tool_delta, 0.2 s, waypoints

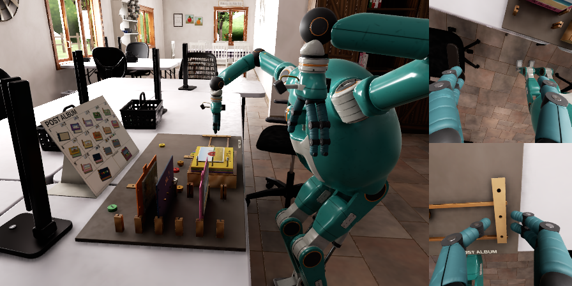R 14 473 1456, 0 100 -2, 8 2 100, 34, tips 0 -26 145, 12 25 146, -12 25 146. L 208 222 632, 0 100 0, -15 0 99, 126, tips 0 75 145, 12 -74 147, -12 -74 147. Base. Camera 1275, 0 35 94, 100 -1 0

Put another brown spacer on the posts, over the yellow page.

R500500502499500500501t500500499i500501500m500500500 L500500500 B500500500
